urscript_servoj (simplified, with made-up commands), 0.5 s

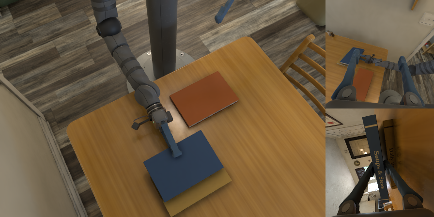R joints 17 5 -19 75 -25 -9 130, 737 -125 806, 97 20 -13, -13 -2 -99, 24. L joints 51 43 -30 140 -127 78 -6, 429 26 1182, 40 -83 -40, -90 -43 0, 124. Camera 994 -210 1806, -40 7 -91, 24 97 -3
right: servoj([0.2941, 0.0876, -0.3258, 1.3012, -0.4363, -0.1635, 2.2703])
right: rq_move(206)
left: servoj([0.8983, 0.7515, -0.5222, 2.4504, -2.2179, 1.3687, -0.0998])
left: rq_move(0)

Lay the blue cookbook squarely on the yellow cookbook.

right: servoj([0.3067, 0.0909, -0.3425, 1.2596, -0.4108, -0.1743, 2.2698])
right: rq_move(253)
left: servoj([0.8969, 0.7517, -0.5213, 2.4495, -2.2164, 1.3675, -0.1011])
